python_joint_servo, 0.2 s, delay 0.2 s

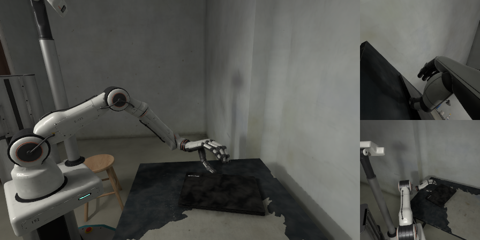R joints -80 62 78 106 -94 -27, 453 652 64, 80 -9 -59, 59 30 75, 75, tips 24 17 176, 30 113 178, 6 113 178, -18 114 173, -39 117 155. Torso joints 400. Camera 902 -56 562, -68 67 -30, 71 70 -4
arm.servo_j([-1.391, 1.086, 1.364, 1.852, -1.637, -0.478])
arm.gripper.move(0.075)
arm.move_thumb(0.024, 0.017, 0.176)
arm.move_index(0.030, 0.113, 0.178)
arm.move_middle(0.006, 0.113, 0.178)
arm.move_ring(-0.018, 0.114, 0.173)
arm.move_little(-0.039, 0.117, 0.155)
torso.move(0.400)

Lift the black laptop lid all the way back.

arm.servo_j([-1.389, 1.047, 1.390, 1.852, -1.633, -0.497])
arm.gripper.move(0.060)
arm.move_thumb(0.020, 0.021, 0.176)
arm.move_middle(0.006, 0.114, 0.178)
